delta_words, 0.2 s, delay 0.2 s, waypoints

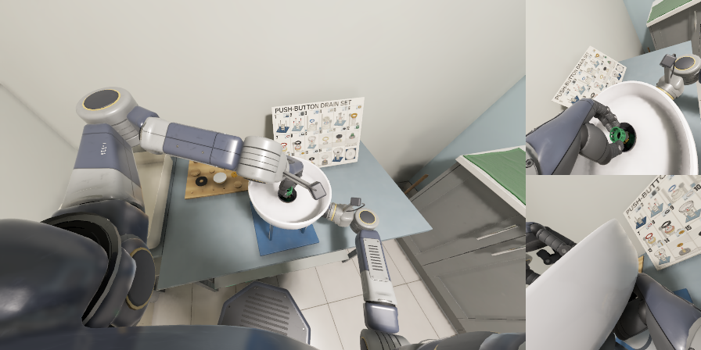R 80 521 286, -97 14 -20, -21 0 98, 13, tips 15 28 124, 15 67 125, 7 46 63, -10 43 56, -22 42 51. L 73 421 284, 0 100 0, -58 0 -82, 21, tips 14 -28 124, 23 -64 125, 6 -64 125, -10 -43 56, -22 -42 51. Base. Head 13 52. Camera 659, 0 79 62, 100 0 0

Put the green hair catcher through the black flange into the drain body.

R right 0 tipaway 0 close 13t503536484i506464483m500499501r500500500l500500500 L right 1 down 9 away 1 close 14t500490498i500504499m500506498r500500500l501501501 B500500500
